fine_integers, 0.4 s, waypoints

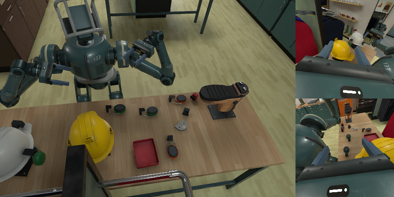R 280 -80 389, 0 93 -36, 100 2 6, 102. L 281 246 468, 65 -74 -15, -75 -65 -6, 68. Base. Camera 1004 187 1087, -60 13 -79, 16 99 4
27989,-7988,38919,-14362,-15384,-10513,10200,28073,24579,46849,18538,-9060,16409,6799,0,0,0

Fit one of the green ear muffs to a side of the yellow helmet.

27220,1819,27865,-17252,-17784,-7694,10200,32702,24642,40968,18198,-12207,14945,4873,-1,4,0
